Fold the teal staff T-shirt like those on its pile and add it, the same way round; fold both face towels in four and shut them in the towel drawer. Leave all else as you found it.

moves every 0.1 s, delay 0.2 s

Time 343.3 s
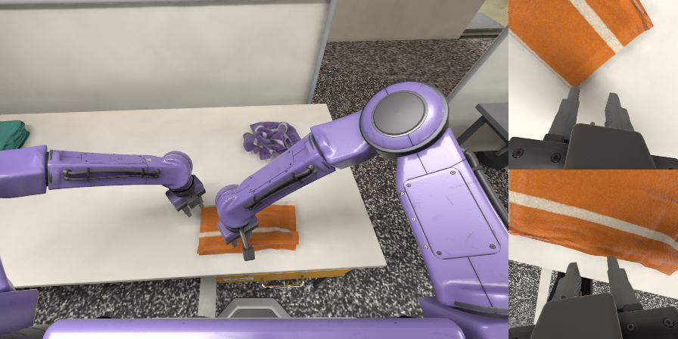C554 R489665305500600500587500549036e551552307 L452665330500600499423500436035e391565292 E500554

R467514501500516500500 L508513510500522500500
R467515501500516500500e473522496 L509515509500522500500
R467515502500515500500e477527497 L510516509500522500500
R467516502500515501500e483534499 L511517508500522500500
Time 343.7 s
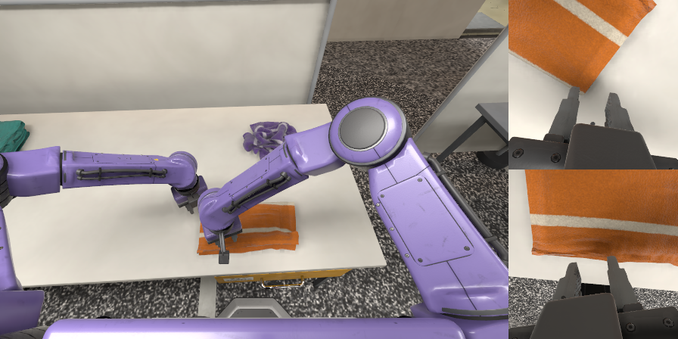C554 R478669305500600500594500533036e541556306 L454669333500600500410500456035e394569294 E500554

R468517503500516501500e483537498 L511517507500522500500
R468518503501516501500e484539497 L511518506500522500500
R469518503501515500500e485537494 L511517504500522500500e508510505
R477513502501511500500e490529495 L508513503501516500500
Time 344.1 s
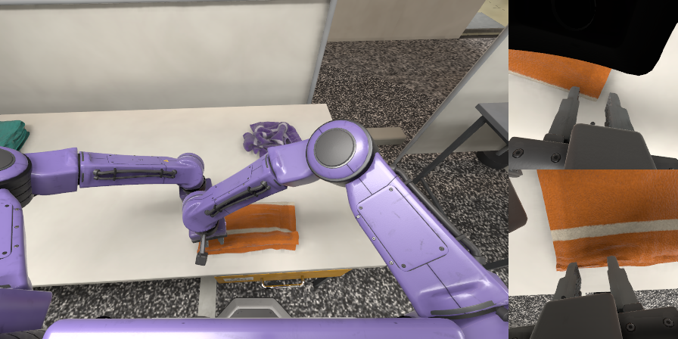C554 R468674306500600499599500517036e535566305 L458674335500600500402500478035e398573297 E500554

Re495517497
hold
hold
hold
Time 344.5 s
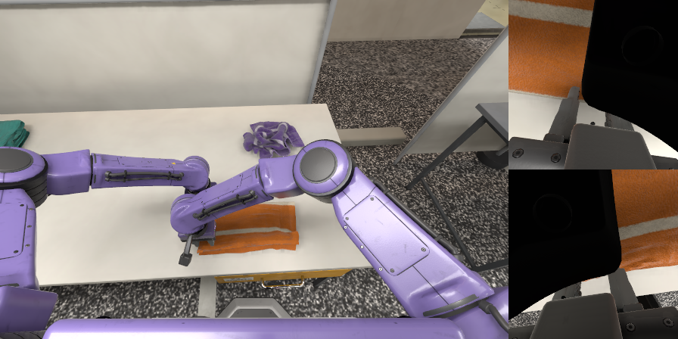C554 R461678306500600500600500505036e531575303 L460678336500600500400500495035e401576299 E500554

hold
R502508501e504509501 L499507502
R504514501e506516501 L499514504
R504517500e508522501 L500517503
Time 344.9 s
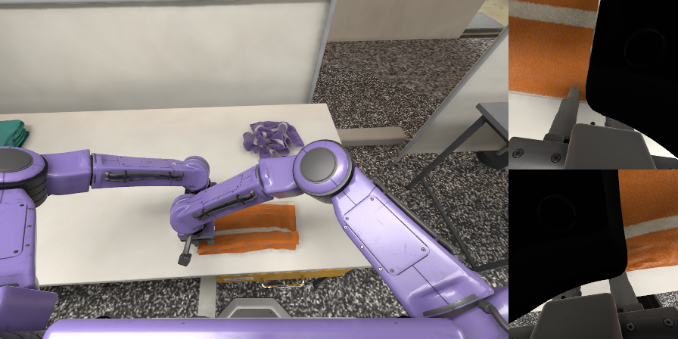C554 R461677306500600500600500505036e531575303 L460678336500600500400500495035e401576300 E500554

R503515500e506519500 L500515503
R501511499e506517500 L500511501
R501508500 L500507500
hold
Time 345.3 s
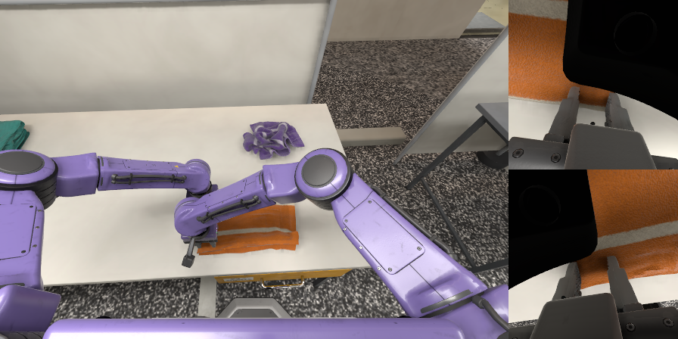C554 R462683306500600500600500505036e532581303 L460683337500600500400500495035e402578300 E500554

R500503500 L500503500
hold
hold
hold
R501502500499500500495e503505500 L500502500499500500496
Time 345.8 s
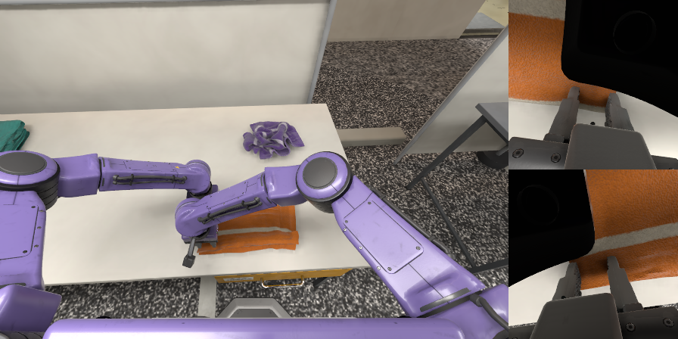C554 R462683307500600501600500505036e533584304 L460683338500600501400500495035e403579301 E500554

R502502500499500500490e507506501 L501502500499500500490
R503502500 L502502500
R503503500500500500495 L503503500500500500496
R504502500 L504502500
R504502500500500500495 L503502500500500500494
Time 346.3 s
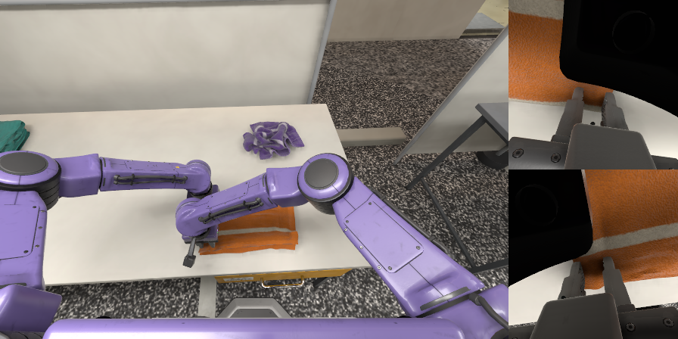C554 R462683307500600500600500505026e534585304 L460683338500600500400500495026e403579301 E500554

R505502500 L504502500
R505503500500500500494 L503503500500500500495
R505503501 L504503500
R504503500500500500494 L503503500500500500494
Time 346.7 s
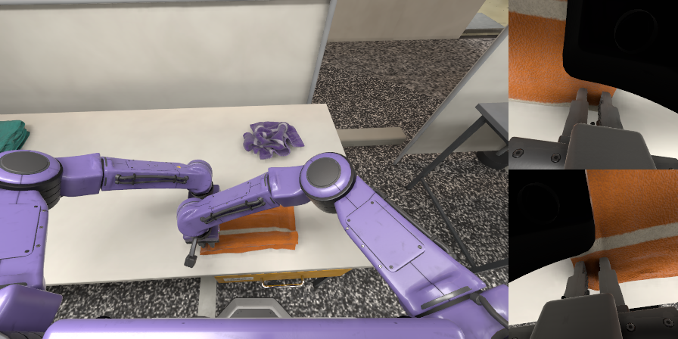C554 R463683307500600500600500505018e535585305 L461683338500600500400500495017e404579301 E500554

R505503500499500500494 L504502500500500500494
R505503500 L504502501500500500495
hold
hold
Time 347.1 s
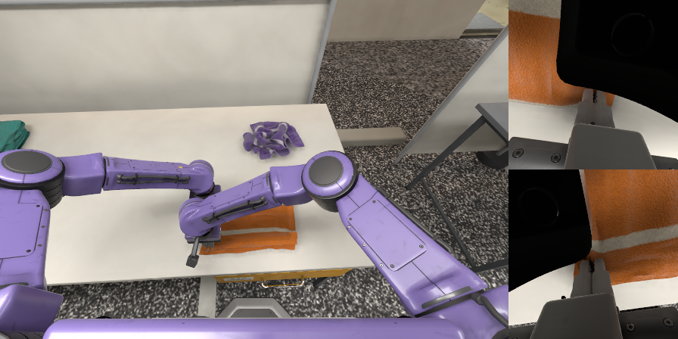C554 R465683307500600500600500505005e537584305 L462683338500600500400500495003e405579302 E500554

hold
R502503500500500499500
hold
hold
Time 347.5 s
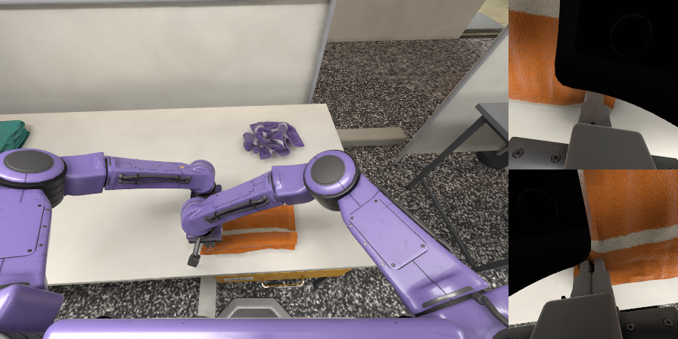C554 R465683307499600500600501505005e537584305 L463683338500600500400500495000e405579302 E500554

hold
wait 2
R499502500500500500513 L501497500
R496501500500500500522 L501493500500500500515
R493499500 L500490500
